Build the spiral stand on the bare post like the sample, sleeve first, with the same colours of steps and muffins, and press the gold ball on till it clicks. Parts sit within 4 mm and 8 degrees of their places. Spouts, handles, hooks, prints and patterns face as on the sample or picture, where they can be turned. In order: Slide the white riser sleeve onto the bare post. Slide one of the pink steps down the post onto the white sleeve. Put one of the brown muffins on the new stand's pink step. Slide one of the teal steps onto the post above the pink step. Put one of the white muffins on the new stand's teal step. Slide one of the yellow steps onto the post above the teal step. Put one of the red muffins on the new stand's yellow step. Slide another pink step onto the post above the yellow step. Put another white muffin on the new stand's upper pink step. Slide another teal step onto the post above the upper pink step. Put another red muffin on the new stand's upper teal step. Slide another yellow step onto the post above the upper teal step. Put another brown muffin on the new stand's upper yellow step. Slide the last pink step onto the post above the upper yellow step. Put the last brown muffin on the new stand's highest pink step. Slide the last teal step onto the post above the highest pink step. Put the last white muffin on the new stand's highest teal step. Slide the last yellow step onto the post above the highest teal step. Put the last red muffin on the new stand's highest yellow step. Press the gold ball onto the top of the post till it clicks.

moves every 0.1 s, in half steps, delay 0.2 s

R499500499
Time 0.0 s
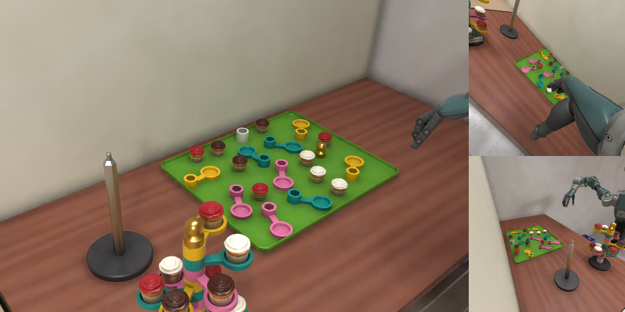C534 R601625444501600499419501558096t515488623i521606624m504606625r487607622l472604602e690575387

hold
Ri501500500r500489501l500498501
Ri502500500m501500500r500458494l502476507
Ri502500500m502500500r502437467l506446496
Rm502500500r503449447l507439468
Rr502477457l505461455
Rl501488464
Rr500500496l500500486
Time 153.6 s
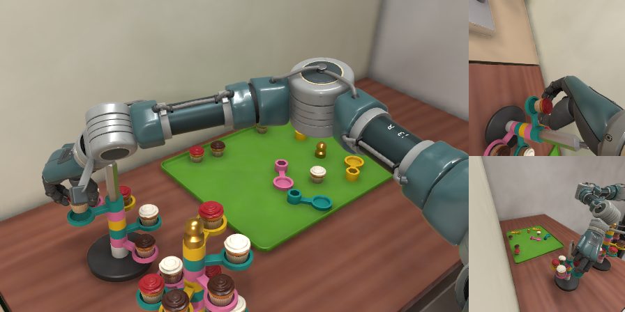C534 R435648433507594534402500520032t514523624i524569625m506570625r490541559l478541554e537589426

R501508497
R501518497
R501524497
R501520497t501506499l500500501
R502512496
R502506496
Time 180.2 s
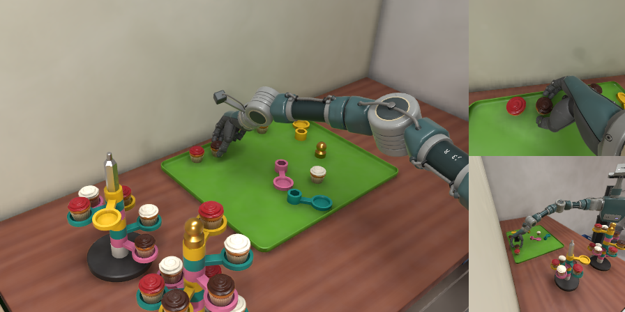C534 R497686539460592495489500599048t515515624i524578626m507578626r490540566l479539559e584623466

hold
R502500495t500506500i500494500m500495500
R502500493t500510500
R503500492t500505500i500494500m500495500
R504498494t500504500i500494500m500494500
Rt501500500i500498500m500499500
Rt501506499i500498499m500498499r500500499l500500499
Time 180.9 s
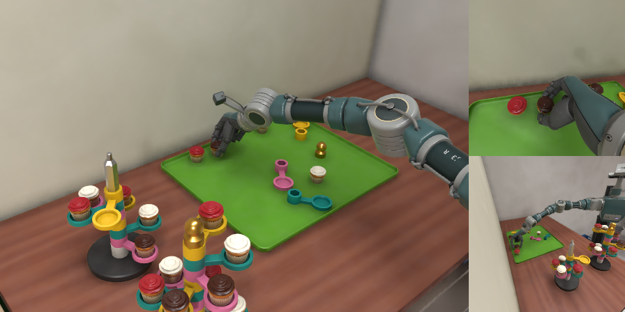C534 R497687539460592495489500599036t515522625i524573626m507573626r490540566l479539559e584623466

Rt501509498i500498499r500500497l500500497
Ri499496499m500496499
R502494495i499495499r500500497
R502490495t500506499r500500497l501501498
R503478492l501501498
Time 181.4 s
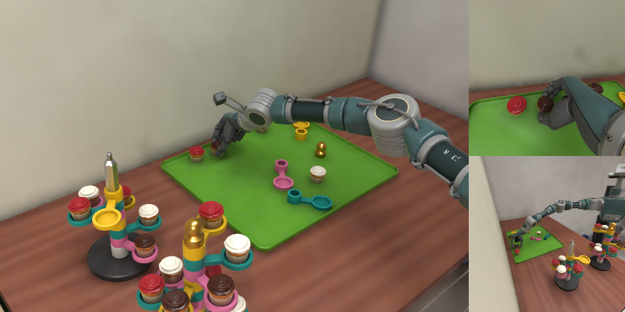C534 R497687539460592495489500599033t515524624i524572625m507572625r490540563l478539557e584624466

R505466485500502500500r500500497l501501498
R503450463500508500500r500501497l500500498
R499440436500512500500e541468512
R492434413500514500500l500501498e540472510
R489434404500514500500e528478506
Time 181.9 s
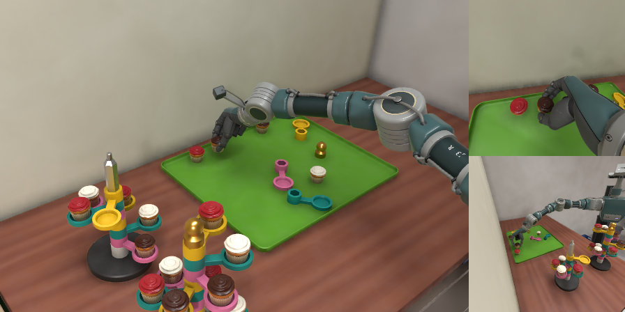C534 R497681537460592496491500600032t515524624i523571625m507570625r490541559l479541554e587619468

R483440399500514500500r500501499e511478500
R480448396500512500500e494476496
R476456393500512500500
R473462390499512498500
R469466392499510498500
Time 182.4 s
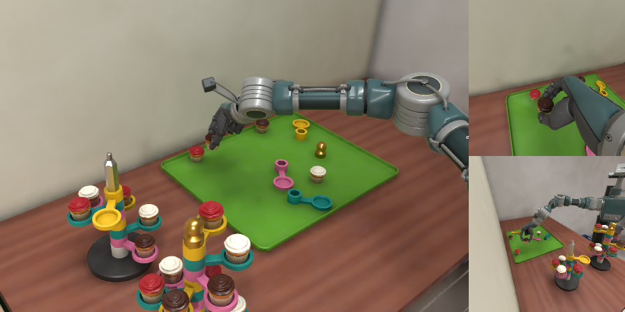C534 R493665514459591502503499600032t515524624i523570625m507570625r490542557l478541552e594612469

R468468393497510499500
R468468393498510501500e454472475
R467470391500508500500e446470469
R467470391500508500500e442472465
R467470391499508498500e440476461
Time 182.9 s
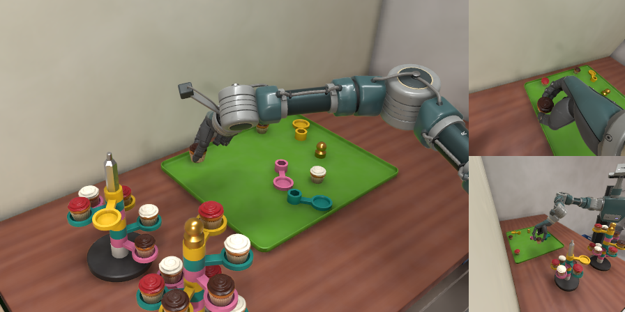C534 R485656484459591506514499599031t515524624i523570625m507570625r490542557l478541552e583605463

R466468393500510500500e438478455
R466468393500510500500e436478450
R466468395500508500500e436480445
R465464396500508500500e436480439
R461464397500508500500e435482431
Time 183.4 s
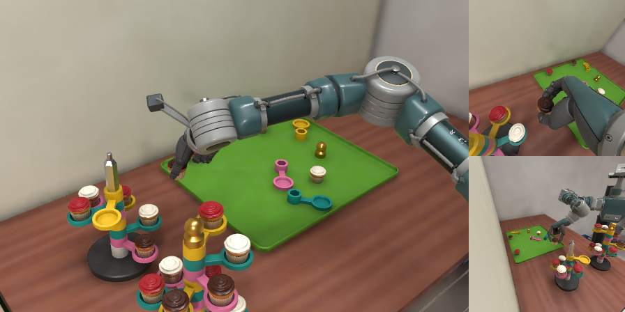C534 R477649460460591510521499598031t515524624i523570625m507570625r490542557l478541552e570600454

R457466399500508500500e435486424
R445472406500508500500e430494411
R434480416500508500500e428504401
R428494435e432516402
R432504457
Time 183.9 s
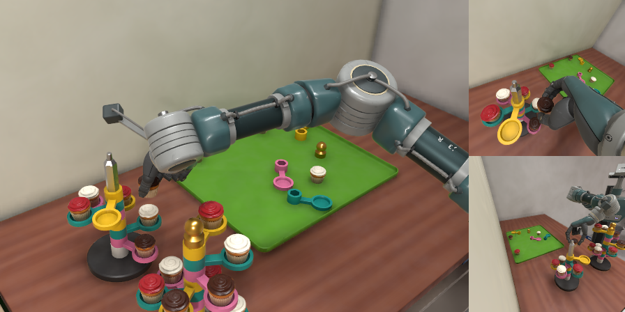C534 R466641435461591513528499596031t515524624i523570625m507570625r490542557l478541552e554595436

R451512478
R470514490
R488510496
hold
hold
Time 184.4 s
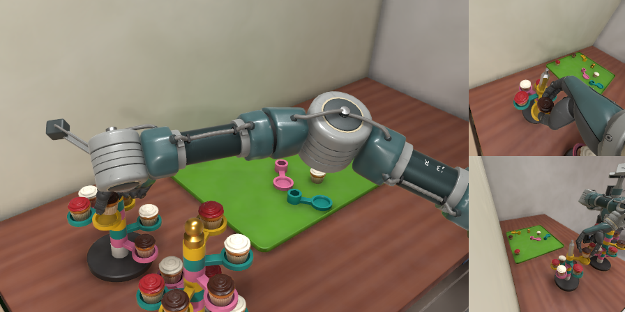C534 R450642425462591513530499595031t515524624i523570625m507570625r490542557l478541552e541600417

hold
R502498499500502500500
R502500499
R501508497
R502514499497500499500
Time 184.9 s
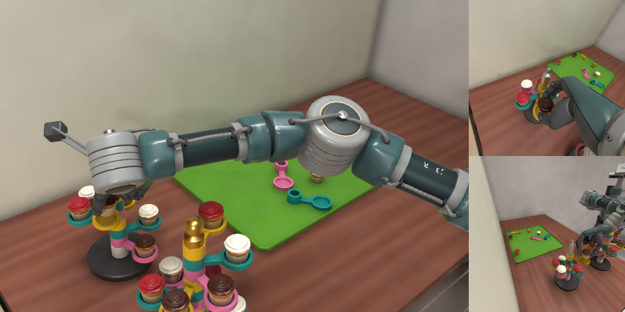C534 R450643426462591514531499595031t515524624i523570625m507570625r490542557l478541552e541601416

R502520499
R504520499
R503514497
hold
hold
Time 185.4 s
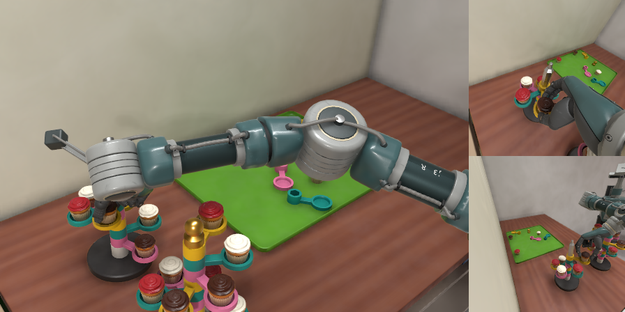C534 R450647426462592512531500595031t515524624i523570625m507570625r490542557l478541552e541603417

hold
hold
hold
R502500499
hold
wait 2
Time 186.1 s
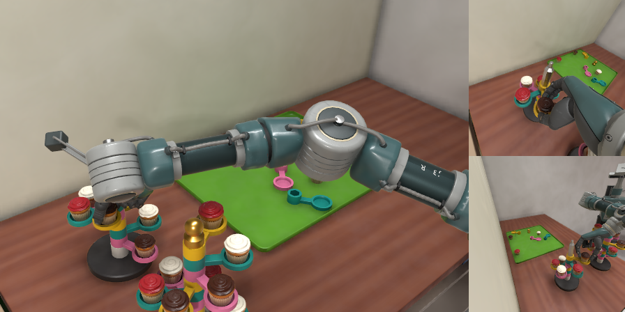C534 R450647426462592512531500595031t515524624i523570625m507570625r490542557l478541552e541603417

Rt500503500i500499500m500499500
Rt500501500i500499500m500499500
Rt500499500i500501500m500501500
Rt500498500i500502500m500502500
Rt500498500i500503500m500503500
Rt500497500i500503500m500504500
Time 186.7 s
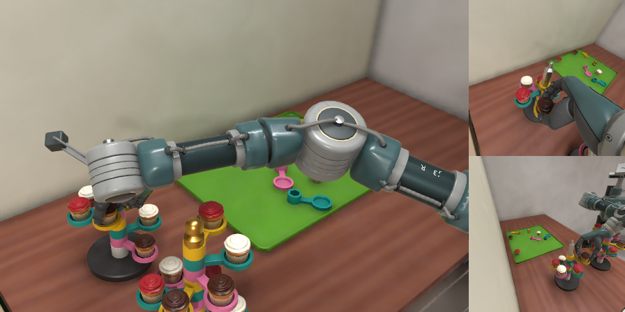C534 R450647426462592512531500595033t515523624i524571625m507570625r490542557l478541552e541603417

Rt500493500i500507500m500510500r500499502l500499502
Rm500510500r500499504l500500503
R504498499t501495500i500505500m500505500l500500504
Rl500500503
Rr500500502
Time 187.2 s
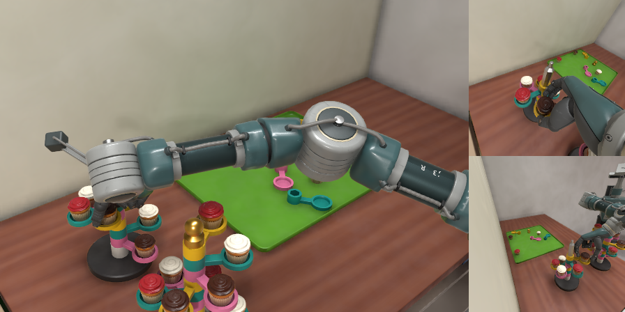C534 R450648426462592512531500595049t514515624i524578625m507581625r490541560l478541554e541603417

Rt500499500r500500502l500500502
R501490497r500500502
R501478497r500500502l500500501
R507464497r500500502l500499501
R519456499r500500502
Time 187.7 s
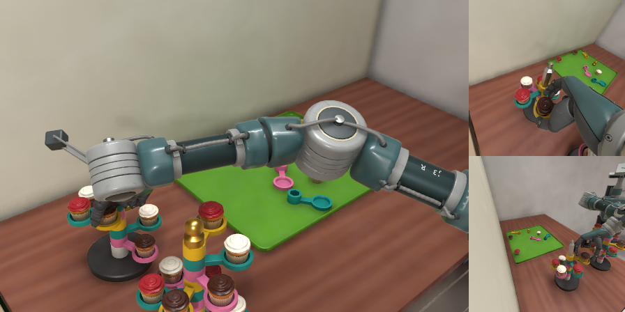C534 R450647426462592512531500595052t515514624i524580625m507581625r490541563l478541558e541603417

R543460511e528466539
R570470531r500499501l501499501
R588488552
R590504566500502500500
R582518574
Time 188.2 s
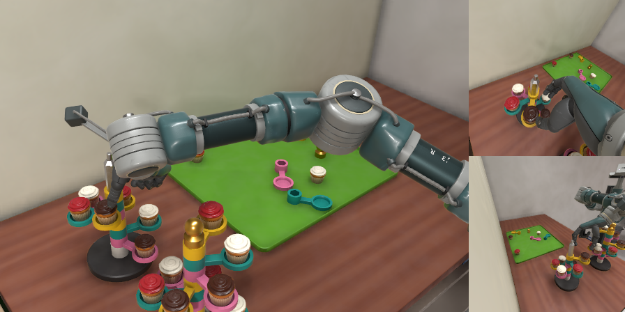C534 R460638430462592513531500595052t515514624i524580625m507581625r490540566l478540559e547596425

R575526578501504497500e563508576
R570530582501506497500e562512568
R568532583500508500500e563516564
R566534584500508500500e561522560
R564534585500510500500e561524554
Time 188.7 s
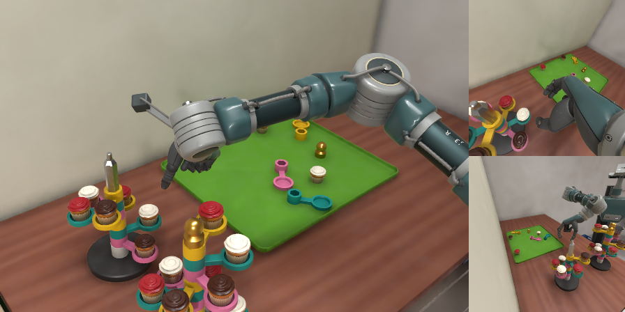C534 R479644450463592514534499594052t515514624i524580625m507581625r490540566l479539559e564596447

R564536585500512500500e558526546
R564536585500514500500e559526542
R566534582500516500500
R566534582500518500500
R567534581502522499500
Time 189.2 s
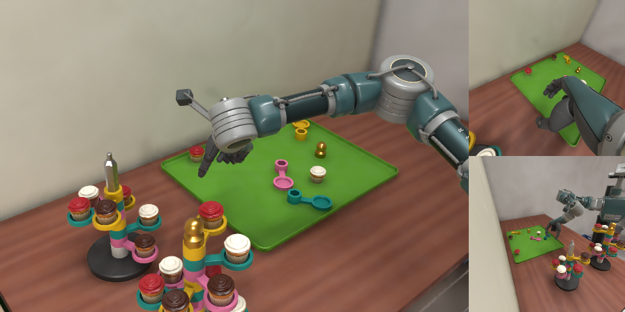C534 R495653473464592517543500590052t515514624i524580625m507581625r490540566l479539559e580601461

R567534581502524499500
R569534579502526499500e541520518
R571536580500528500500
R570534578500532500500
R570536578502534499500
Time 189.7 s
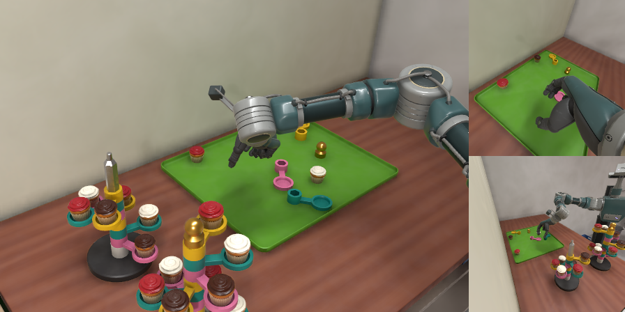C534 R512662494468592524560499580052t515514624i524580625m507581625r490540566l479539559e593608468

R569536574502534499500
R571540574502532499500
R566540567501530502500
R556540558501524502500
R540536543500516500500
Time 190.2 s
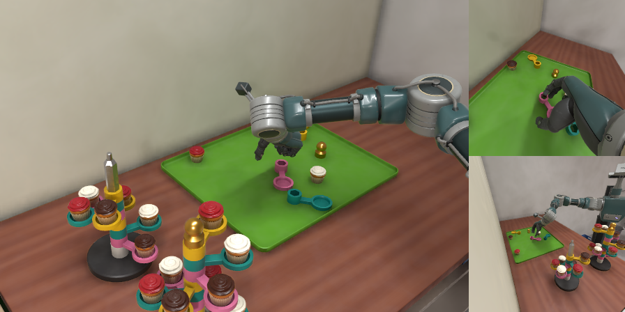C534 R530672515477592533580499560052t515514624i524580625m507581625r490540566l479539559e601614471

R525530527
R513520512502502499500
R507510502
hold
hold
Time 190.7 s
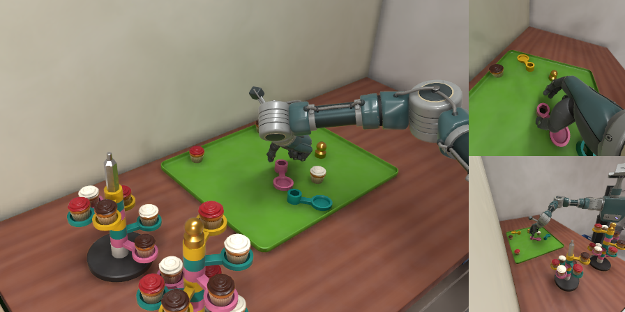C534 R538681523480591535586499551052t515514624i524580625m507581625r490540566l479539559e603618472

R501498497
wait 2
R501512497t500505500i500495500m500495500
R501526497498502501500
R501534497t500505500i500495500m500495500
R501530497t500502500i500499500m500499500
R501518497t500506500i500497500m500497500r500501498l500500499
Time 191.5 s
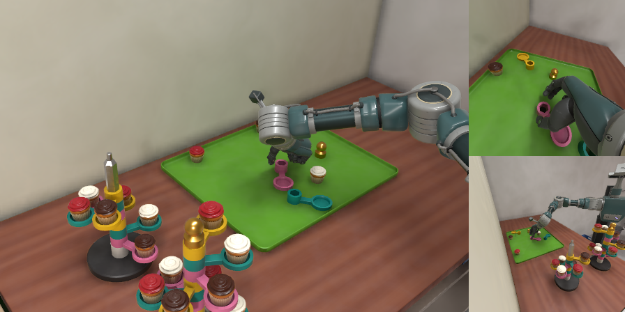C534 R538684523480591535586499551045t515517624i524576625m507577625r490540566l479539559e603619472

R501506497t500499500i501500500m499500500r500501500l500500501e498514501
Rt500504500i500497500m500497500r500500499l500500499
Rt500499500i500500501m500499500r500500501l500500501
Ri499500500
R501498497i500501500m500501500
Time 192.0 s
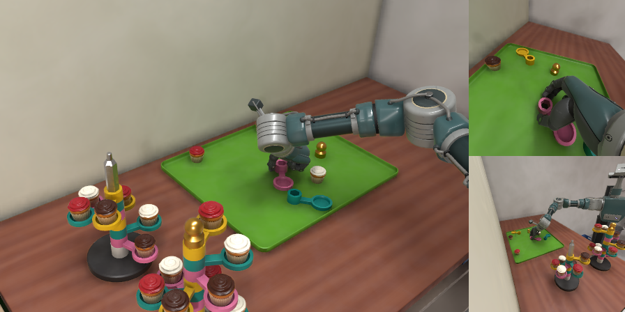C534 R538688523480592535586499551037t515521624i524573625m506573625r490540565l479539559e602621472

Rt500503500i500495499m500498500
R503498497503498501500t500509500i500492500m500492500
Rt500502500i500499500m500499500
Rt500508498i500497499m500496499r500500499l501500499
Rt501515496i499493498m500494498r500500497l501500497
Rt502520494i499489498m499490497
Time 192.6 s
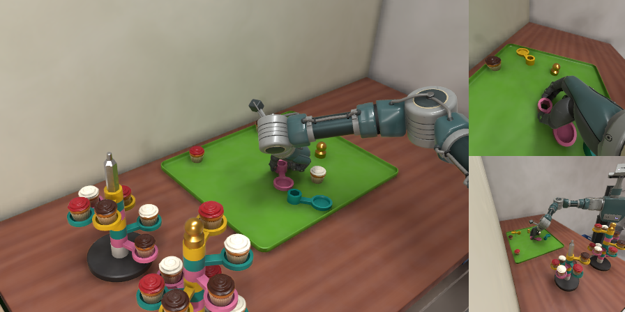C534 R538688523479591535586499552029t515525625i524569626m506569625r490541566l478539560e603621472

Ri499490498r500500497l501500497
Rr500500497l501500497
R501496497
R499484498r500500497l500500498
R495468493t501518495r500500497l500500498
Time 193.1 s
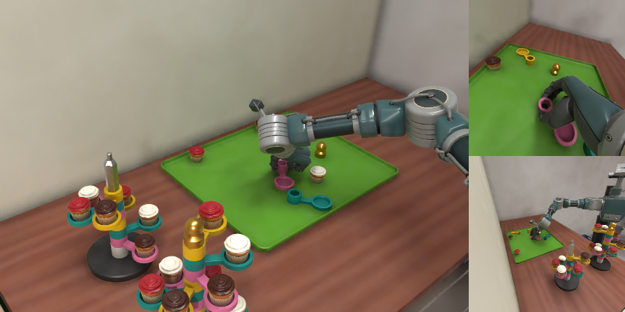C534 R538688523479591535586499552026t515527624i524568625m506568625r490540562l479539556e603621472

R479448478500494500500
R460436462500488500500m500491497r499501498l500501498
R441430447500480500500
R434430440500474500500
R433432436500468500500r500501499l500501499
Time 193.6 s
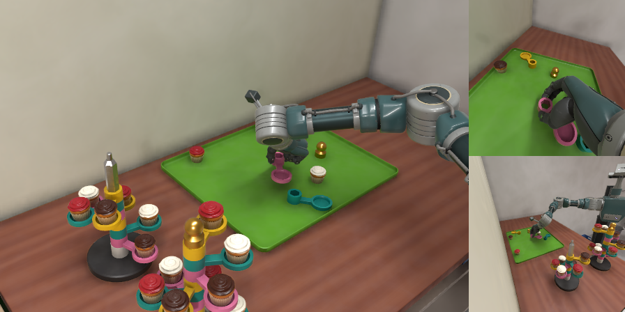C534 R534679520478591535584500555026t515527624i524568625m506568625r490540558l479540553e602619472

R435436435500464500500e480474493
R434438433501464502500e477472491
R431438432501464502500r500501499l500501499e472474489
R431440432500466500500e467476487
R431440432500466500500
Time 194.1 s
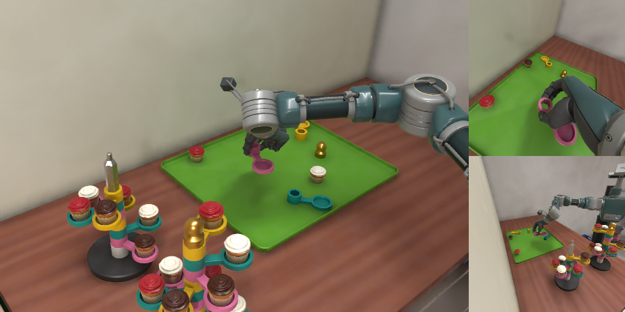C534 R516663504469591527566499576026t515527624i524568625m506568625r490542557l478541551e597613470

R431440432500470500500
R431440432500472500500
R431440430500474500500
R431440430501474502500e454468470
R431440430501476502500
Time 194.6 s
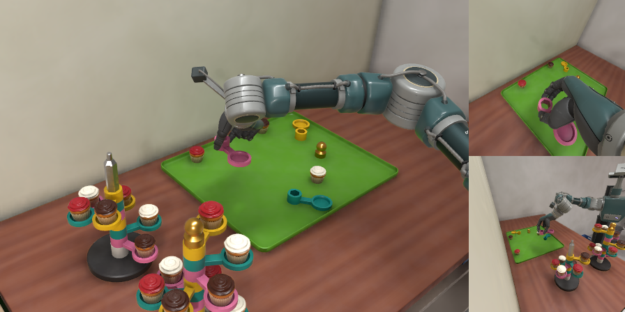C534 R498648487463591518542499591026t515527624i524568625m506568625r490542556l478542551e587607466

R431440432500476500500
R431442430500478500500
R431444430500480500500
R430444428501480502500e441472447
R428448429501480502500e444474442
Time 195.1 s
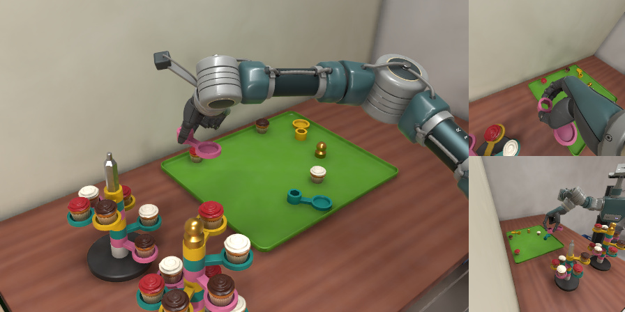C534 R479633469461591510522499598026t515527624i524568625m506568625r490542556l478542551e574599457

R427452427501482502500e441478435
R425462428498482501500
R432476434500484500500
R440492444501488502500
R459506460501492502500
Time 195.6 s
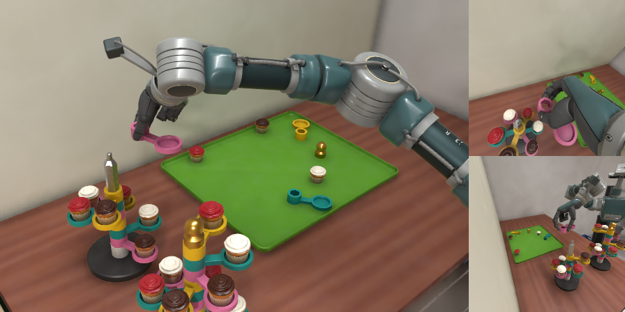C534 R460621451459591503505500600026t515527624i524568625m506568625r490542556l478542551e559593441

R476510475
R492510490
hold
hold
hold
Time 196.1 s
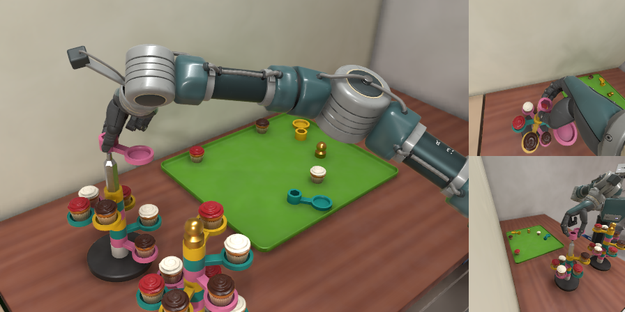C534 R450622442459591500499500600026t515527624i524568625m506568625r490542556l478542551e551595432

R500512496502502499500
R500526496504504499500t502517495i499490497r500501500
R500538494
R500538496
R504540499500502500500e496514506
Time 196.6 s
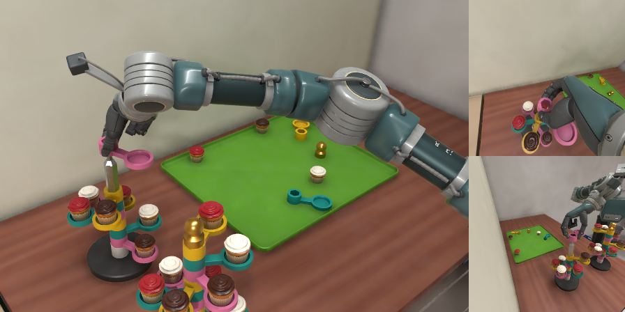C534 R450624442459591502500498600026t515527624i524568625m506568625r490542556l478542551e551596431

R504542499
R503550497
R501556497
R501550497
R503538497
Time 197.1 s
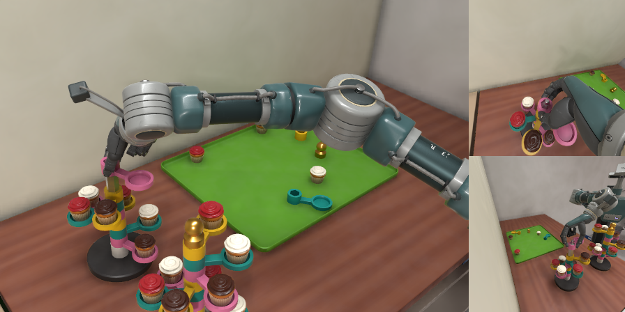C534 R450636442460591503502498600026t515527624i524567625m506568625r490543556l478542551e550600434

R503522497
hold
R501500497
hold
hold
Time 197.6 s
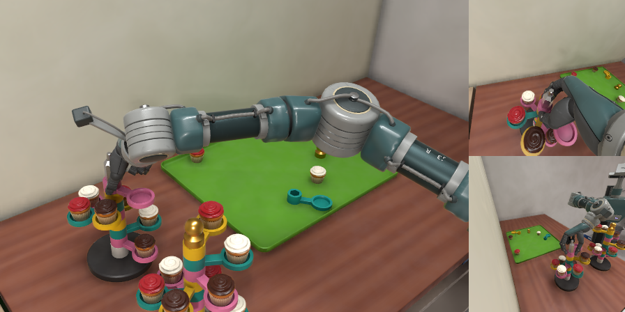C534 R450644442460591502502498600026t515527624i524567625m506568625r490543556l478542551e550604436

Rt502513497i499493498m500494498
R501500497t501505499i500497499m500498499
Rt500499500i500501500m500501500
Rt500499500i500501500m500501500
Rt500498500i500502500m500502500
R503500497t500498500i500502500m500502500
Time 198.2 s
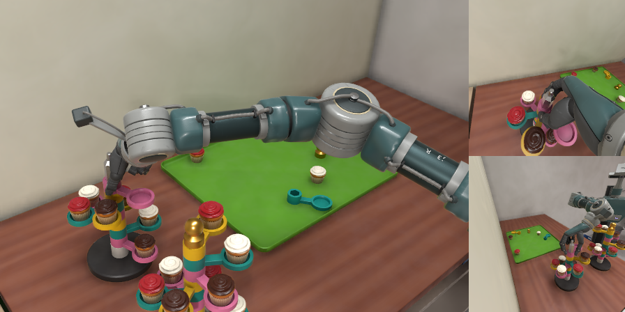C534 R450645442460591502502498600028t515526624i524569625m506569625r490543556l478542551e550604435

Rt500494500i500506500m500506500r500499501l500499501
R504496499t500492500i500508500m500508500r500500503
R502488499t500493500m500506500r500499504l501498505
R504478499t500495500r500497504l501499503
R511476502r500498506l501499506
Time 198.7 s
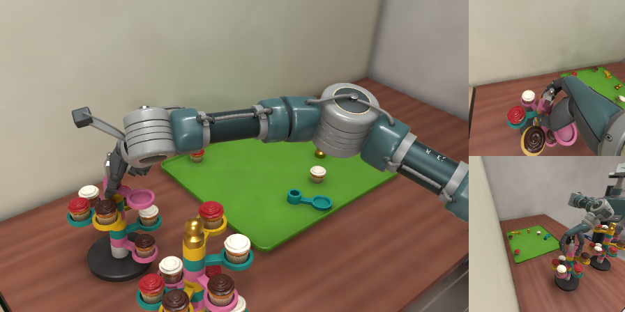C534 R450645442460592502501498600043t515519624i524576625m506577625r490543558l478541552e550604436

R521478509l500499504e513486512
R536482521l500499504
R551482532r500500502
R571482546500502500500
R583482556500504500500
